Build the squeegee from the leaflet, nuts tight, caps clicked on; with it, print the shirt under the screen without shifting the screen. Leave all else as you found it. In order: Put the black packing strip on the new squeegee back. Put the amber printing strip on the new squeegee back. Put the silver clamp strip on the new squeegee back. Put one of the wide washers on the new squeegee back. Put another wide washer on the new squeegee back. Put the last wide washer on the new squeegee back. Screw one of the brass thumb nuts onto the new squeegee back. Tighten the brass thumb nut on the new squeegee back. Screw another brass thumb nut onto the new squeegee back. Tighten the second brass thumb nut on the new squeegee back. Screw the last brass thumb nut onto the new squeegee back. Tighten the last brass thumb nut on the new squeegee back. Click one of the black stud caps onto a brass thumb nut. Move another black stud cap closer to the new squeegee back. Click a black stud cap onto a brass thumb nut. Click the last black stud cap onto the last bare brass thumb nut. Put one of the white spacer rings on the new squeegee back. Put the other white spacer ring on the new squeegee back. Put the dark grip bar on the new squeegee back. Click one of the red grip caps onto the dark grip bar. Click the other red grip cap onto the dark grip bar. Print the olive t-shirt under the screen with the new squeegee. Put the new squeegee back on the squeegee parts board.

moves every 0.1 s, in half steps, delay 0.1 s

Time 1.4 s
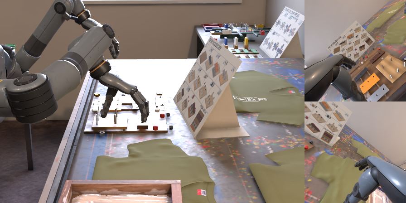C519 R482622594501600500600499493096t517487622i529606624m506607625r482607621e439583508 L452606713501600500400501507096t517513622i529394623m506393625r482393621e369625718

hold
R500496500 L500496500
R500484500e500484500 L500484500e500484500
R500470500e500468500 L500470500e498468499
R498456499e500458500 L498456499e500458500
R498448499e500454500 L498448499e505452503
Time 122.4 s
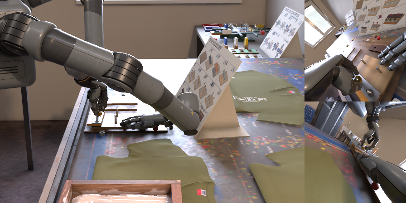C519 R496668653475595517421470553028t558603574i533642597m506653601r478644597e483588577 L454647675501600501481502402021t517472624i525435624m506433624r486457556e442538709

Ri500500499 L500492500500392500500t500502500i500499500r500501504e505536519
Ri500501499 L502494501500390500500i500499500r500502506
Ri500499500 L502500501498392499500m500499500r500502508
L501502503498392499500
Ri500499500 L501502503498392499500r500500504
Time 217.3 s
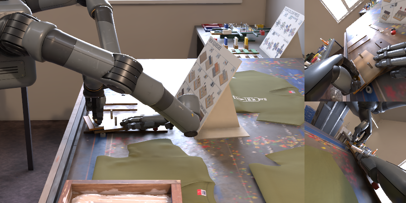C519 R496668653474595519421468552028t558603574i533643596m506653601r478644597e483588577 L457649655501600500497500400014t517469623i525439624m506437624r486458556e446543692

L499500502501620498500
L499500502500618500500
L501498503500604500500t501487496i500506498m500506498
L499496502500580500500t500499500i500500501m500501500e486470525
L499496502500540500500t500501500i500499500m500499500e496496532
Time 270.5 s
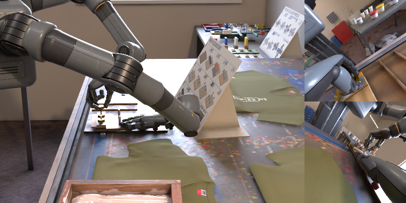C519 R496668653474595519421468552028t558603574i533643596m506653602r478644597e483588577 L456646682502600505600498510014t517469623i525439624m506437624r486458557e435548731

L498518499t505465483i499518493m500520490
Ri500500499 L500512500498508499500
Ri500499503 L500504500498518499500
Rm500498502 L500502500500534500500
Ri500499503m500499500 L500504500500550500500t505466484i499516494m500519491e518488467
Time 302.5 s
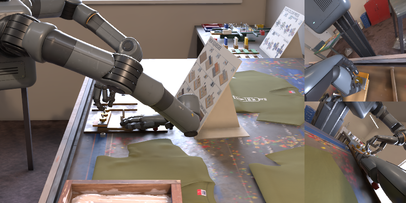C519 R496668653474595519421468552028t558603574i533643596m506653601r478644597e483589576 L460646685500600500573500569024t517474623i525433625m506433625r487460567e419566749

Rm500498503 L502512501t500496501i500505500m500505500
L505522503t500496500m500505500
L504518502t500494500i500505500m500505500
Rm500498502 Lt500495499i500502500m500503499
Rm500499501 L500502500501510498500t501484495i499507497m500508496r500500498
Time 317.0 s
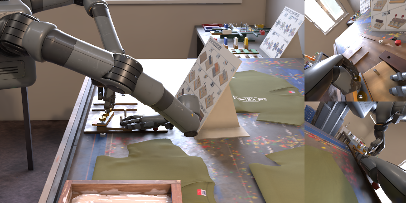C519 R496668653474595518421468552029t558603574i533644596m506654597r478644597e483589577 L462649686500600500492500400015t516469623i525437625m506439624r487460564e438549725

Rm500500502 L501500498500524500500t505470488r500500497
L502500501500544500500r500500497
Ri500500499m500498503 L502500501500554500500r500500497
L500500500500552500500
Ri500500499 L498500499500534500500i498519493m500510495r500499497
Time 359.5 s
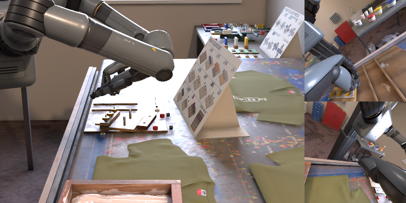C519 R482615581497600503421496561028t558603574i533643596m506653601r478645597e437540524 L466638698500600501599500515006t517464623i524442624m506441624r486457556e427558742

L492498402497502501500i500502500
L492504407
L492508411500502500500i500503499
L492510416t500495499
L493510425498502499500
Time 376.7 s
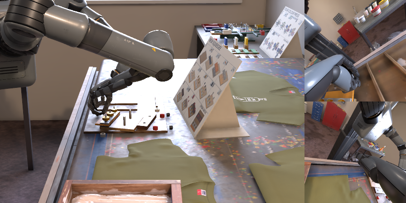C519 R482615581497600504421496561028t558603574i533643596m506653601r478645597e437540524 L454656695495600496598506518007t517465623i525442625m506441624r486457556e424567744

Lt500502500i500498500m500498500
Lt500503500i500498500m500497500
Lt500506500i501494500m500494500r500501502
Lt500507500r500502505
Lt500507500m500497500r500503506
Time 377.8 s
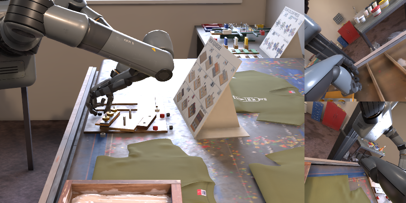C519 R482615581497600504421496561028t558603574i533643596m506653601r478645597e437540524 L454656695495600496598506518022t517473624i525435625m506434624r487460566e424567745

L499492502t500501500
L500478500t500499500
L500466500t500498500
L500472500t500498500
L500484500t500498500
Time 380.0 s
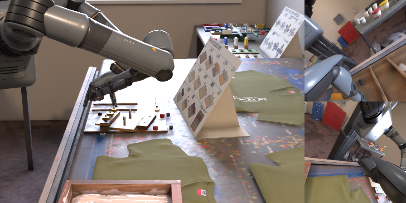C519 R482615581497600503421496561028t558603574i533643596m506653601r478645597e437540524 L453649695497600498599504515058t517504624i528403626m506456575r487460566e423563746

L483484489517544473500t500490500i499510500e511452488
L477484483528560465500t500489500i499511500
L474490481538572460500t500487500i499512500
L472502480546574462500t500489500i499510500
L474516481552572465500t500490500i499511500
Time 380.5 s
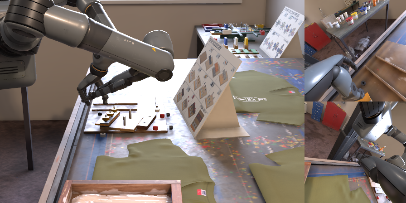C519 R482615581497600503421496561028t558603574i533643596m506653601r478645597e437540524 L448647692533593517587477458032t517487624i527420625m506456575r487460566e431550737

L477526483550560471500t500491500i499512500
L483528486545546477500t500493500i499512500
L489522491530528487500t500492500i500507500
L493512496516514493500t500500499i500504499
Lt500495499i499508498m500500498r500500499
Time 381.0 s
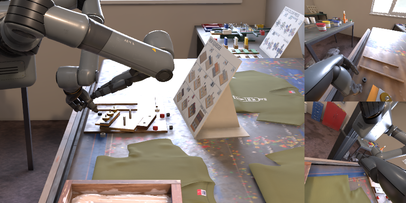C519 R482615581497600504421495561028t558603574i533643596m506653601r478645597e437540524 L446652690558577528561482423014t517476623i525434625m506456575r487460566e444554714

Lt500498500i500501500m500500499r500500501
Lm500500501
Lt500501500i500498500m500500501r500500501
Lt500498500i500498500
Li500499500
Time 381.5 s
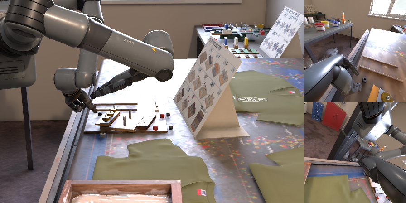C519 R482615581497600504421495561028t558603574i533643596m506653601r478645597e437540524 L445652690558577528561483422012t517474623i525436624m506456575r487460567e444554714

hold
hold
hold
L504504502
L510508508
L520512513
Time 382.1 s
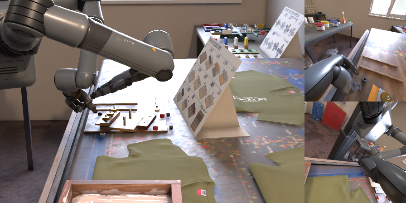C519 R482615581497600504421496561028t558603574i533643596m506653601r478645597e437540524 L446653690558577528561483422010t517472623i525435625m506456575r487460567e444555714

L524516518
L522518514
L514516508
L507512504502502501500
L504506502t500499500i500502500
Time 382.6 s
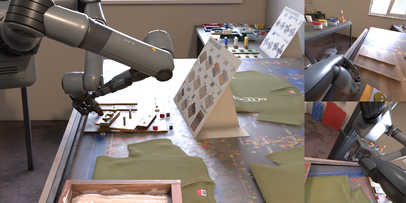C519 R482615581497600504421496561028t558603574i533643596m506653601r478645597e437540524 L451657693558577528560483422010t517472623i525435625m506456575r487460567e444556715

L502502501500500500500t500496500i500504500
Li500504500
Lt500496500i500505500
Lt500497500i500505500
Lt499497500i499505500
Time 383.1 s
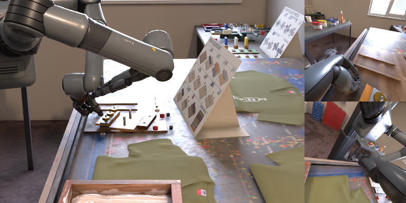C519 R482615581497600504421496561028t558603574i533643596m506653601r478645597e437540524 L451657693558577529561483422004t517468623i525439625m506456575r487460567e444556715

Lt499500500i500502499
Lt500496499i499505498m500500499r500500498
Lt500494498i499507497m500500497r500500497
hold
Lt500494498i499507498m500500497r500500497
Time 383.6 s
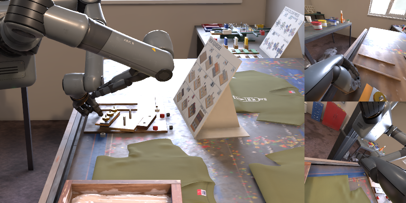C519 R482615581497600504421496561028t558603574i533643596m506653601r478645597e437540524 L451657693558577528560483422002t517467623i525441625m506456573r487460565e444556715

Lm500500497r500500497
Lm500500497r500500497
Lm500500497r500500497
L500498500
L501494503499500502500m500500497r500500497
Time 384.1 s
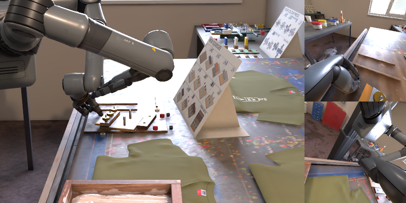C519 R482615581497600504421496561028t558603574i533643596m506653601r478645597e437540524 L451657693558577528560483422002t517467623i525442625m506456568r487460560e444556715

L500484512499502511500i500505498m500500497r500499498
L503474524500504525500t502497500i500503499
L506470551498508549500m500500501r500499501
L509474574495514571500
L511482588493518583500t501496499m500500502r500500502
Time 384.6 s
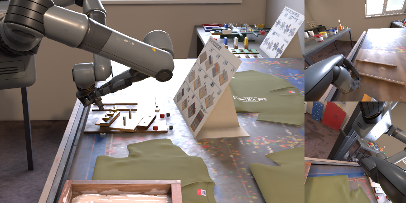C519 R482615581497600504421495561028t558603574i533643596m506653601r478645597e437540524 L452652703530592524558503418003t517468624i525441625m506456567r487459559e438548725

L511488595487520589500t501494499i500505499
L511494595482520591500t501493498i500506498
L511500591478520589500m500500499r500499499
L512508586477520583500t501492498i499508497m500500498r500499498
L507514582476518576500m500500497
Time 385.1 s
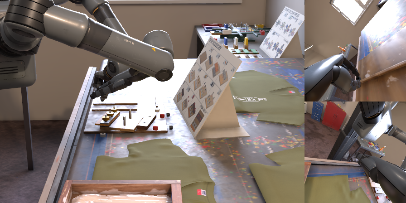C519 R482615581497600504421496561028t558603574i533643596m506653601r478645597e437540524 L453650727456589512528526408001t517467623i525442625m506456567r487458559e433551734

L505516569478514565500r500500498
L505516557480510553500
L503510536486506533500
L501506519493504517500
Lt502494498i499507498m500499500
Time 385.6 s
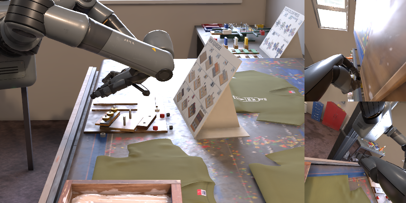C519 R482615581497600503421496561028t558603574i533643596m506653601r478645597e437540524 L453653740424565505511520403001t516466623i525442625m506456565r487458557e436561731

Lt502496499i500504499m500500501r500500501
L498500499500502500500m500500502r500500502
L500500500m500501503r500501503
hold
hold
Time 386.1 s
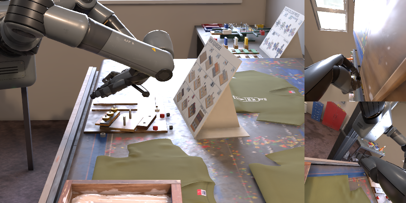C519 R482615581497600504421496561028t558603574i533643596m506653601r478645597e437540524 L453653740424564505510520403002t517467623i525441625m506456568r487459560e436561731

hold
L500502500
L502506501500498500500
L501510503501498503500
L501512503501498503500
L502512501
L502510501
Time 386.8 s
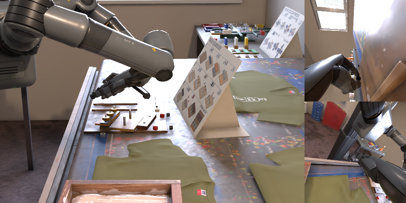C519 R482615581497600504421496561028t558603574i533643596m506653601r478645597e437540524 L454655741423563505511521403002t517467623i525441625m506456568r487459560e437564730

L500506500
hold
hold
L500500500
Lt501497499i500503499m500500501
Lt500499500i500501500
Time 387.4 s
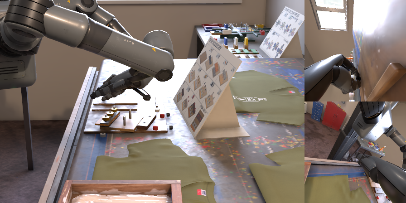C519 R482615581497600504421496561028t558603574i533643596m506653601r478645597e437540524 L454656741423563505511521403002t517467623i525441625m506456568r487459560e437565730

Lt500501500i500499500m500500499
Lt500501500i500499500m500500499
Lt500502500i500498500
Lt500503500i500497500
Lt500506500i500494500m500500501r500500501
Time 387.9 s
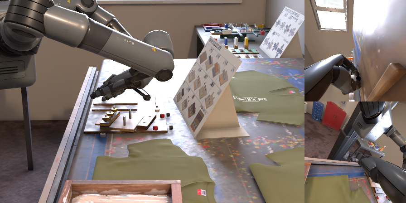C519 R482615581497600504421496561028t558603574i533643596m506653601r478645597e437540524 L454656741423563505511521403005t517470624i525439625m506456567r487459560e437565730

Lt500505500m500500504r500501503
Lt500504500m500500506r500501505
Lt500503500m500500505
Lm500500503r500500503
Lt501502500m500500502
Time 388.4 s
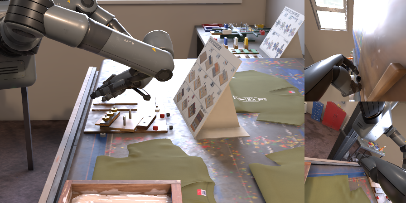C519 R482615581497600504421496561028t558603574i533643596m506653601r478645597e437540524 L454656741423563505511521403013t516474623i525434625m506457574r487460566e437565730

Lt501502500r500500501
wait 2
L500498500t501502501
L500492500
L498480499499500497500t501501501
L495470502499500490500t500497500i500501500
L487468502499500465500t500495499i500505499
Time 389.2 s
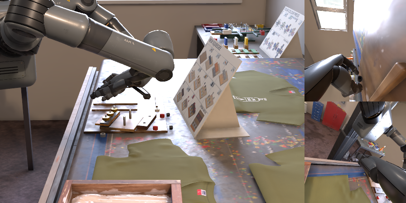C519 R482615581497600504421495561028t558603574i533643596m506653601r478645597e437540524 L454653741424565504511520403015t517476624i525434625m506457575r487460566e435560732

L477472504497500439500t499497500i500501500
L467480502496500416500
L459490500496500400500
L454502497496500392500e347456582
L456510494495500394500e337502576
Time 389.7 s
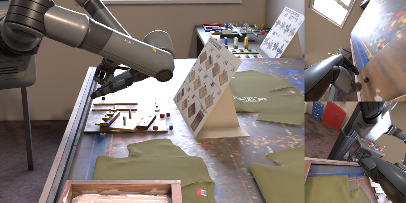C519 R482615581497600504421495561028t558603574i533643596m506653601r478645597e437540524 L448650741485599501519505402011t517473624i525435625m506457575r487460566e407540753

L462516495494500403500e362524552
L467518498496500416500
L480514496499500444500
L490508497499500472500
L497504501501500489500
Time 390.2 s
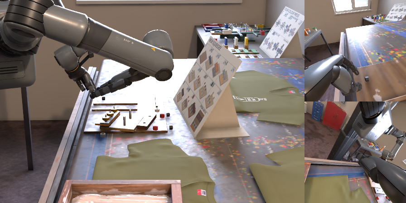C519 R482615581497600504421496561028t558603574i533643596m506653601r478645597e437540524 L443652740553584496515485402011t517473624i525435625m506457575r487460566e384545761

hold
hold
hold
hold
hold
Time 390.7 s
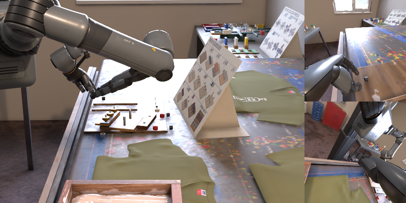C519 R482615581497600504421496561028t558603574i533643596m506653601r478645597e437540524 L443653740556583496515485402011t517473624i525435625m506457575r487460566e384546761

hold
L506502501500498500500
L513504501500496500500
L526508498500496500500
L535510499500496500500
L528514499500496500500
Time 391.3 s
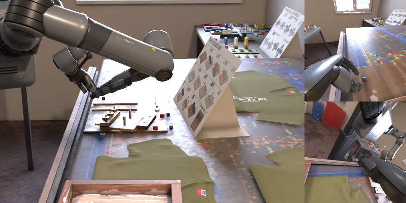C519 R482615581497600504421496561028t558603574i533643596m506653601r478645597e437540524 L447654740556583498517486403011t517473624i525435625m506457575r487460566e390547761

L518516501
L509512500
L504506500t500496500i499504500
Lt500494500i499506500
Lt500494500i499506500
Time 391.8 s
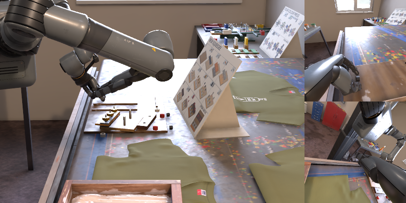C519 R482615581497600504421496561028t558603574i533643596m506653601r478645597e437540524 L450657740556583499519486403008t517471624i525436625m506457575r487460566e394549760

Lt500494499i499507499
Lt500493499i499507499
Lt500496499i500503499
Lt501492498i500506498m500500498r500500499
Lt501491497i499508497m500500497r500500497
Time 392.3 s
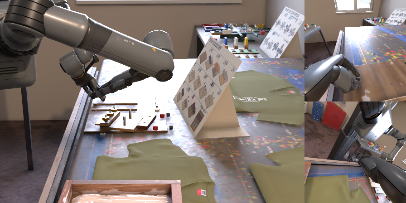C519 R482615581497600504421496561028t558603574i533643596m506653601r478645597e437540524 L450657740556583498519485403002t517468624i524442625m506457575r487460566e394549760

Lt501490497
Li499509497m500500497r500500497
Lm500500497r500500497
Lm500500497r500500497
hold
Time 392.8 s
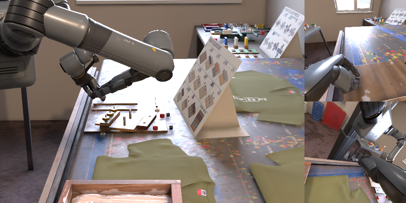C519 R482615581497600504421496561028t558603574i533643596m506653601r478645597e437540524 L451657740556583498519485403000t516466624i524442625m506456570r487460562e394549760

Lm500500497r500500497
L500500500
L501494498497500501500
L503480490493496505500m500499498r500499499
L506466476485492510500t502494499i499506498
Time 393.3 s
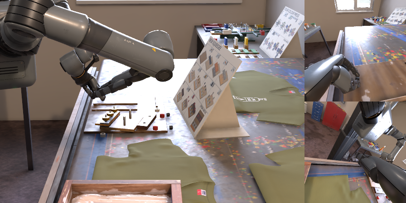C519 R482615581497600503421496561028t558603574i533643596m506653601r478645597e437540524 L451655739555584497520483403000t516465623i524443625m506456566r487460558e392548760

L511458451472484521500t502496499i499504498m500499500r500498500
L517456427460476531500i500499500m500500502r500499502e515468490
L524456411451472539500t500499500i500501500r500500502e534476484
L527460401447468546500t500499501i500500502m500501509r500502508
L528468399449466552500
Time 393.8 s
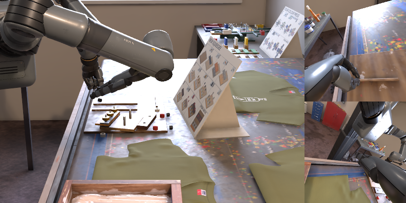C519 R482615581497600504421496561028t558603574i533643596m506653601r478645597e437540524 L454644719531592475549463421000t517461623i524447624m506456569r487459561e398542757

L528478396449466554500t500498501i500502501
L528486392452466558500t499500500i500502499
L525490402460470556500t500495499i499507498m500500499r500500499
L514496442475484532500t501492498i499509497m500500497r500500497
L503500481t501494499i500504499
